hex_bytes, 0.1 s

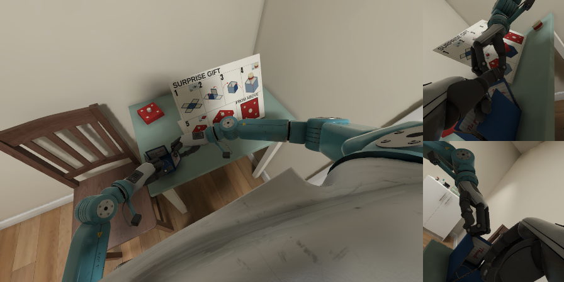R -124 543 291, -55 82 -16, -82 -57 -7, 6, tips 17 40 122, 21 61 125, 4 61 125. L -205 565 211, 12 95 29, -38 31 -87, 0, tips 64 -96 80, 22 -62 93, 5 -63 97. Base. Camera 627, 0 84 55, 100 0 0

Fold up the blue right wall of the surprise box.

7EE88482C8117F57FDF148017F3808800800800800800800800800800800800800FFF800800800800800800800800800800800800
